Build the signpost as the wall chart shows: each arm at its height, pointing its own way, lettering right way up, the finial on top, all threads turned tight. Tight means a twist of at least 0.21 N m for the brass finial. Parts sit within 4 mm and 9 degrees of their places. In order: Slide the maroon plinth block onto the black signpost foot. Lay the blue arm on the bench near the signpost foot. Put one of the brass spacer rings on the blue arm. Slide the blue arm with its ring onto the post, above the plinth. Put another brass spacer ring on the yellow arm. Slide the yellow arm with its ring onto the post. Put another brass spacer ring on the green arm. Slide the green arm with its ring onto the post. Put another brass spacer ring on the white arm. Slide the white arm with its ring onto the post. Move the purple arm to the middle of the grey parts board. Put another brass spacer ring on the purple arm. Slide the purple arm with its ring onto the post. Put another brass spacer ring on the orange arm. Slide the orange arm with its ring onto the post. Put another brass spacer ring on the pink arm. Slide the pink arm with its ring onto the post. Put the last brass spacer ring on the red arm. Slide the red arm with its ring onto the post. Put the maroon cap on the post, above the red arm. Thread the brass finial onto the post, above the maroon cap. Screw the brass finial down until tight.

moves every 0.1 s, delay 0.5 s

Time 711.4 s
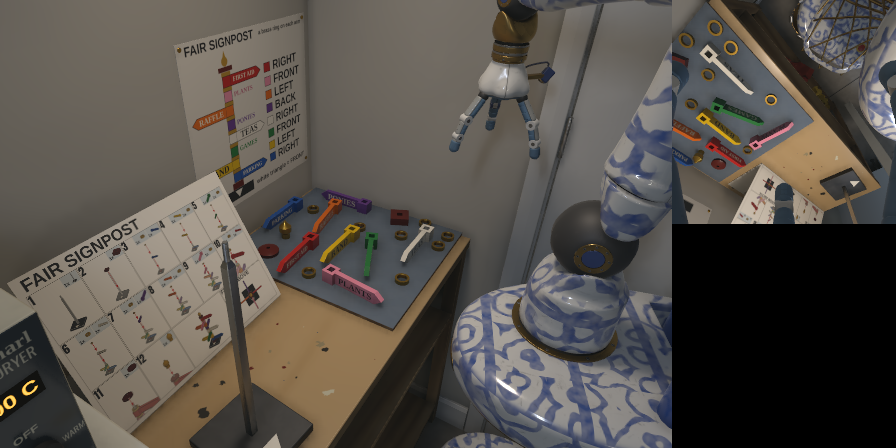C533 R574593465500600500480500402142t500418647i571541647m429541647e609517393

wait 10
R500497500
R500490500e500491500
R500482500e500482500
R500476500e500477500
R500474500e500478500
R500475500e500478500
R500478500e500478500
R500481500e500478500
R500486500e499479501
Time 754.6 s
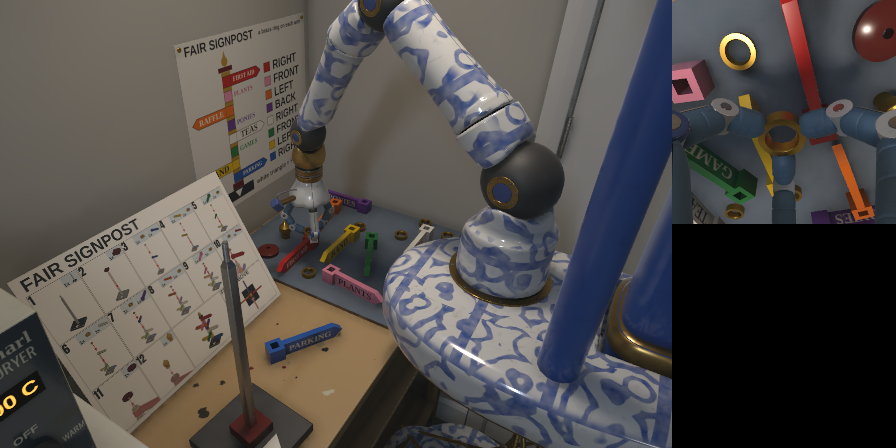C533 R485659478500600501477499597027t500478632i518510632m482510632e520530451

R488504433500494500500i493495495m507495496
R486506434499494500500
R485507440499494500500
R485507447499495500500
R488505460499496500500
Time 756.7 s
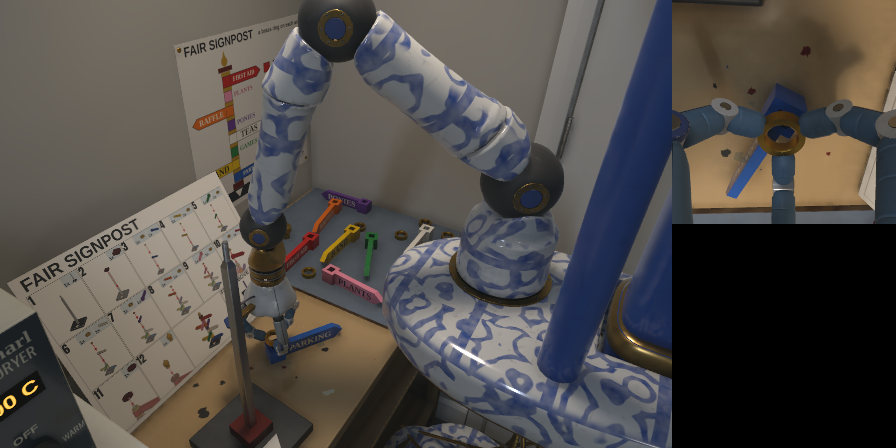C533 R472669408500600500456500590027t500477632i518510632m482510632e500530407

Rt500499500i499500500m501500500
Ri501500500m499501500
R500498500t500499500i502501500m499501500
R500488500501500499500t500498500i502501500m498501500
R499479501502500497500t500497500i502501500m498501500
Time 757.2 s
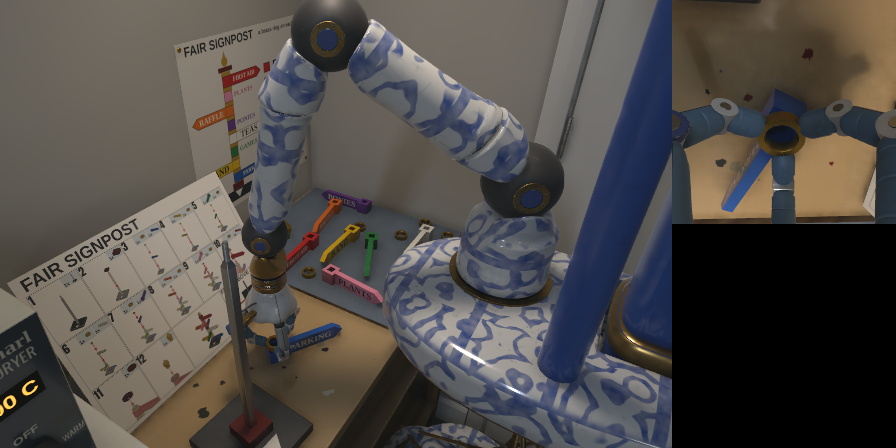C533 R472672408500600500456500590027t500477632i518510632m482510632e498532407

R497479502504500490500t500493500i507504500m493504500e506492488
R495485503508499483500t500495500e495506481
R492490505512499475500m495503500
R491493506515499471500i502502500
R493495506513499475500
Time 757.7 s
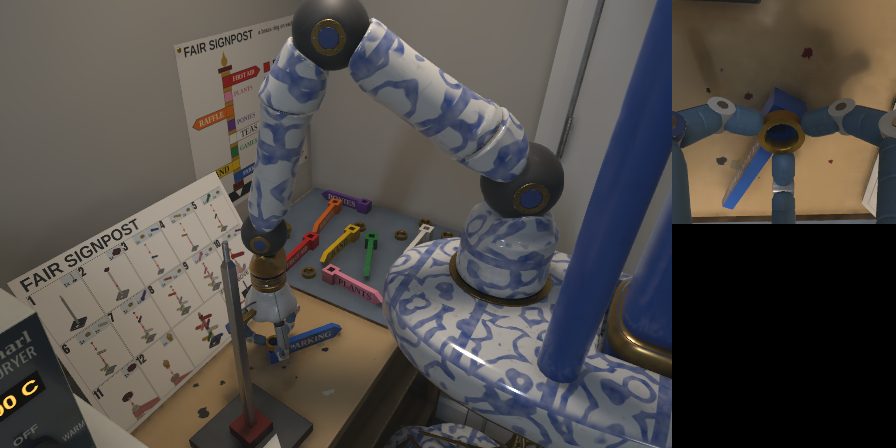C533 R472669408501600501456500590031t500474632i520511632m480511632e500529406

R495497504510499482500
R498498502505500490500m500501500
hold
hold
hold
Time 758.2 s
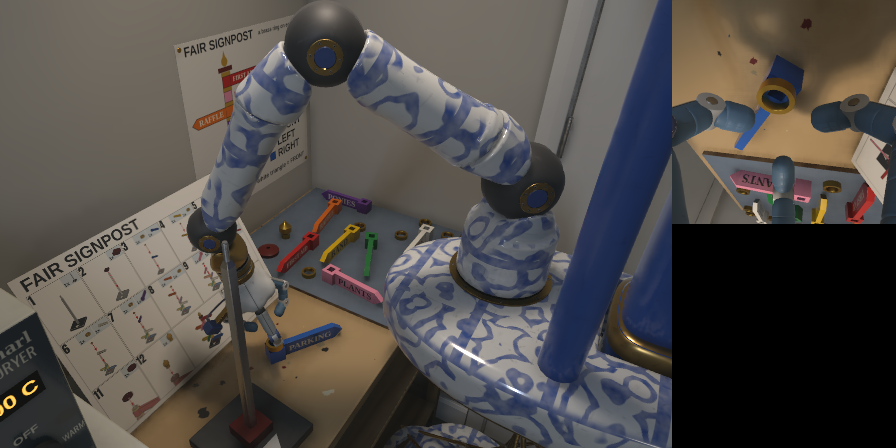C533 R470662411532593516455500589045t500469632i526515632m474515632e495537397

Rt500495504i493496503m507496503
hold
Rt500496504i493496503m507496503
Rt500498502i492496503m507495503
Ri492496502m508495502
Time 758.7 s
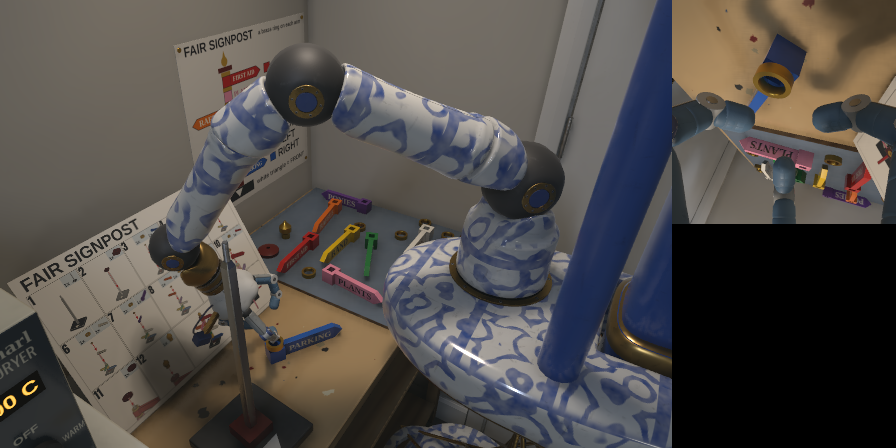C533 R469661412547585524454500589046t500469632i527515632m474516632e491545394

Rt500499501i492495502m508495502
Ri492495502m508496502
Ri492495501m508496501
Rt500499501i492495501m508495501
Ri496497502m505497502
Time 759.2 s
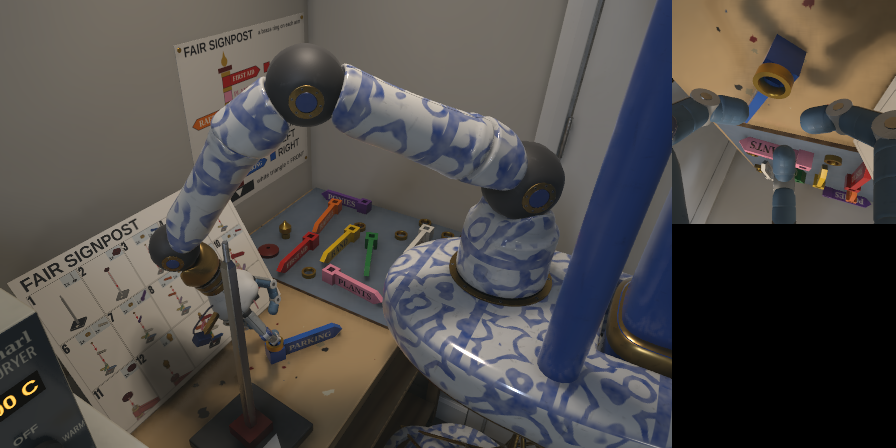C533 R469661412547585524454500589036t500464637i518510637m482510637e491545394

Rt500499501i499499503m501499503
Rt500498502i501501504m499501504
R500501500t500497503i502502504m497502504
R500508501t500496504i503502503m497502503
R500517501t500495504
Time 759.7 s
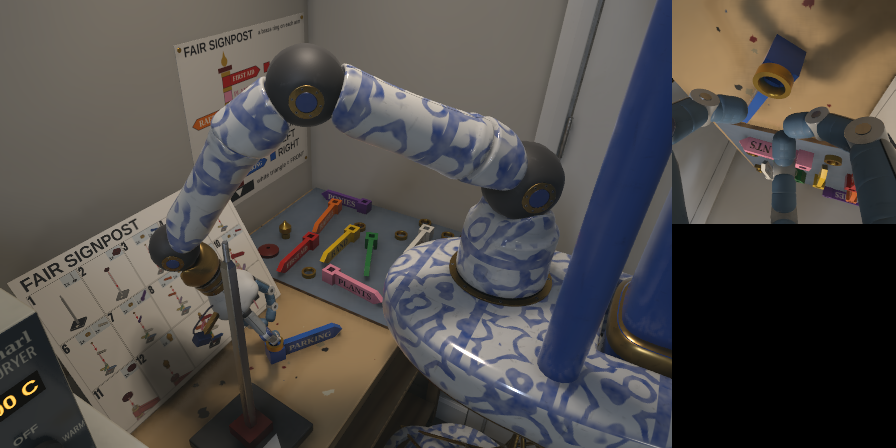C533 R469661412547585524454500589020t500462638i507503641m493503641e491545394

R500523500t500495503i501501501
R500524500t500495503
R501519498t500494502
R502513497
hold
R501502499
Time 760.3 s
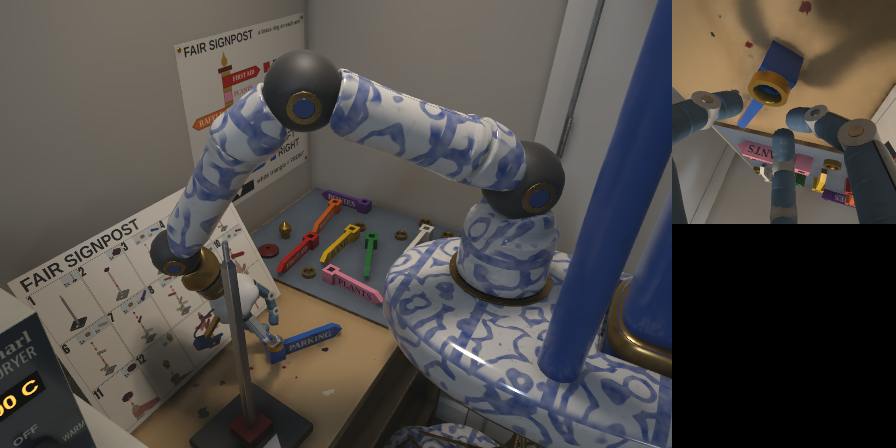C533 R469665412547585524454500589028t500457643i510505646m490505646e490548394

R500500500
hold
hold
hold
Rt500520500
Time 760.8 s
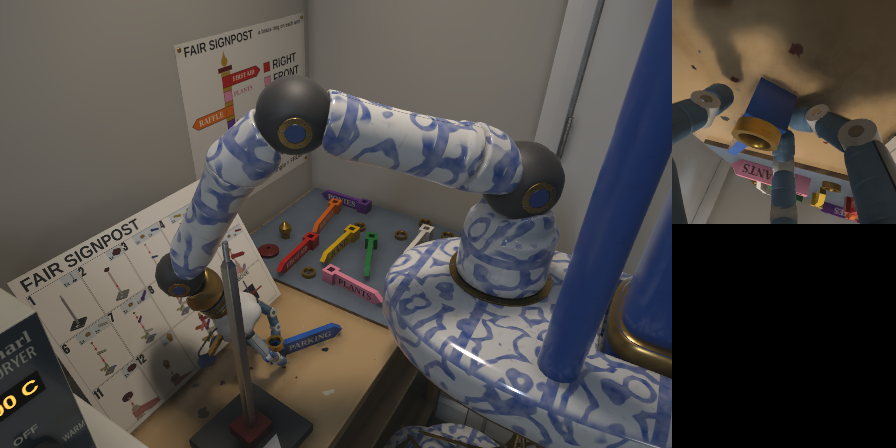C533 R470673412547585524454500589033t500450646i510506647m490506646e487554393

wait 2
Rt500510500
R500500500501499500500t500513499i500497500m501498501
Rt500517497i500495500m501496501
R500500500500500500500t500519495i500492499m502493500
Rt500519492i500489497m502490498
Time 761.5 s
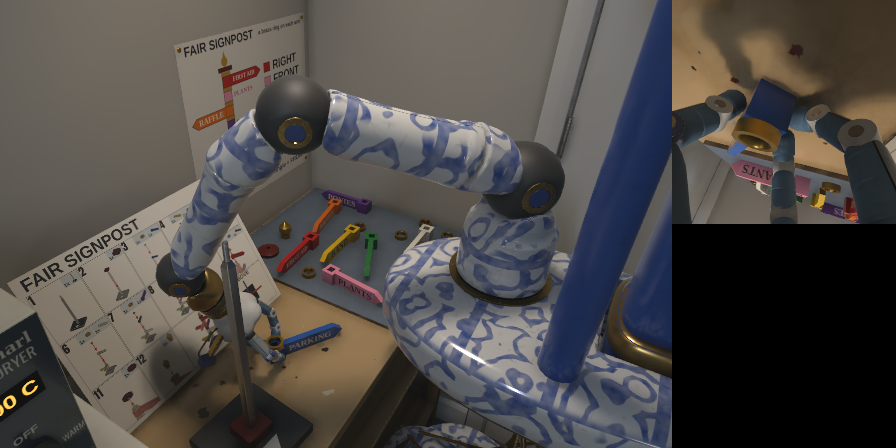C533 R470673412547585524454500589025t500463647i510506647m490506646e487554393

Rt500519491i500486495m503487495
hold
hold
hold
R500496500502500499500
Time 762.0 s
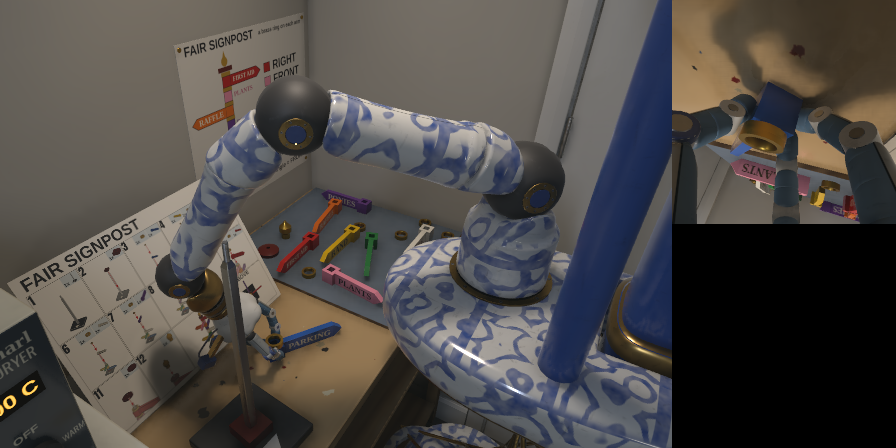C533 R470673411547585525454499589024t500468648i510509648m489509649e487554392

R500491500503500498500
R500484500502500498500
R500477500
R500465499500499500500
R500454498500498500500
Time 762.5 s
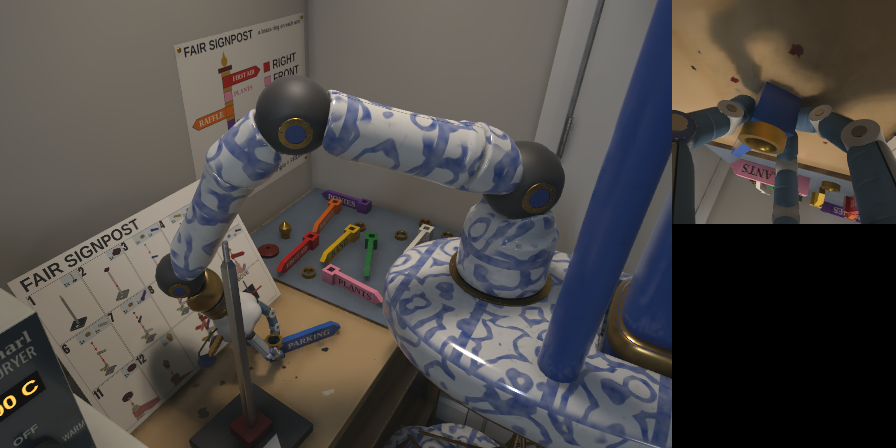C533 R470673412547584525454499589023t500468647i511508647m491508647e487554392

R500443497500495499500
R500437496500492499500
R500433494501491499500
R501432493501490499500
R501432493500489499500
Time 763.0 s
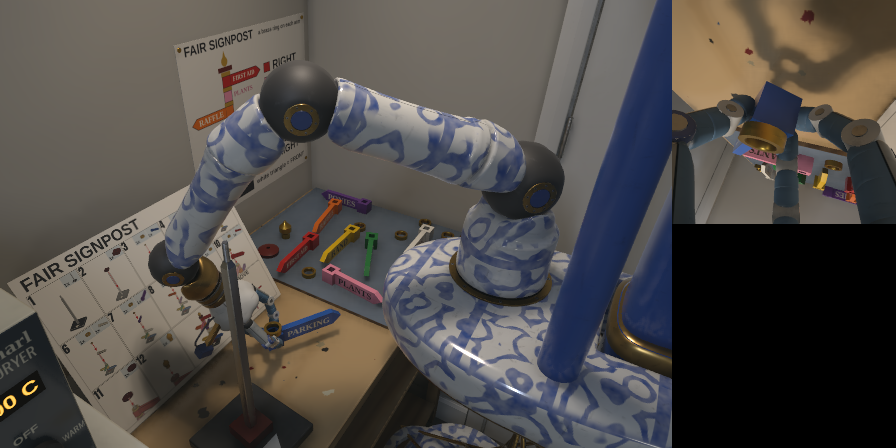C533 R470663411548583527454498589023t500468647i511508647m491508647e490548391

R501432493500489499500
R500432493501489499500
R500432493501489498500
R500433493501490498500
R500436494501490499500
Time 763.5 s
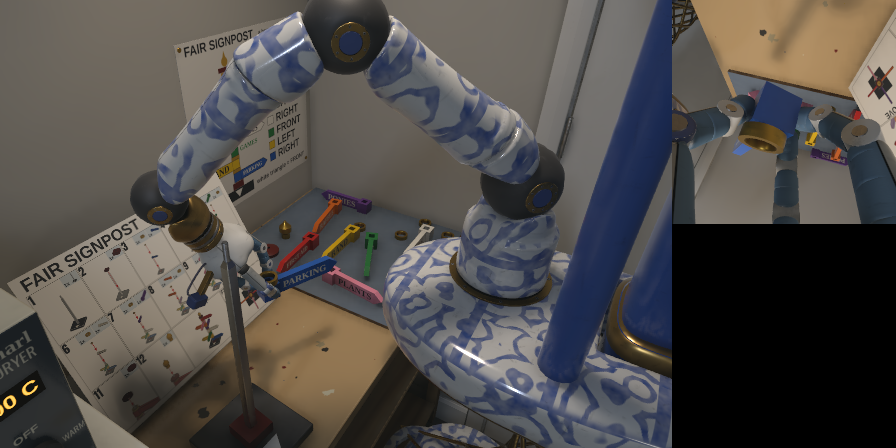C533 R470631409544583534442497581023t500468647i511508647m491509647e504526390

R501444494500491499500
R501454495500493499500
R500467497501495499500
R499478498501496499500
R500489499
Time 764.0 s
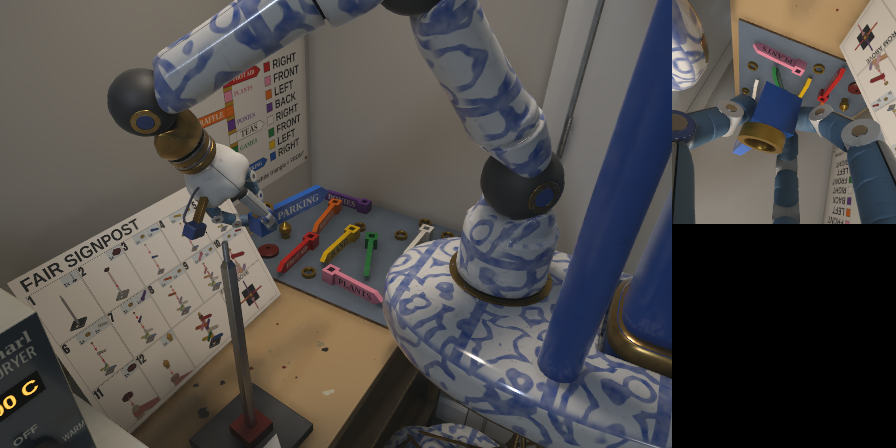C533 R470592405536583543426498567023t500468647i511508647m491508647e524510391

R500496500
R500499500
hold
hold
B498504500
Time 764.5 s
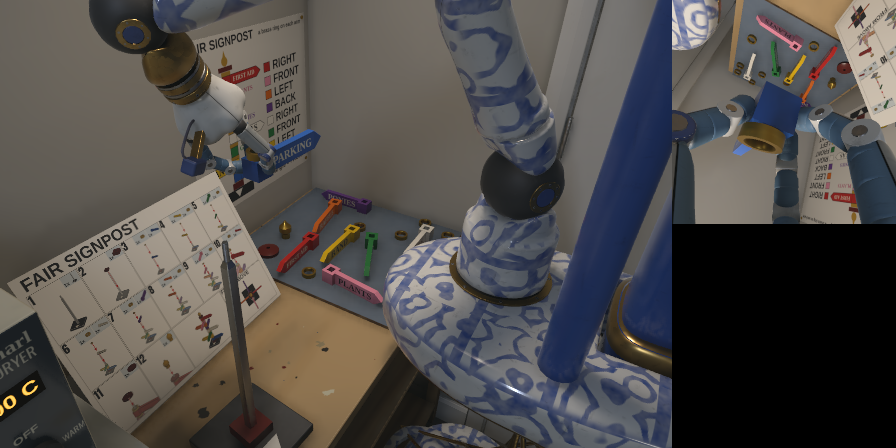C533 R470574404531583546419498558023t500468647i511508647m491508647e528507392

B495510500
B492517500
B488522500
B485528500
B484532500
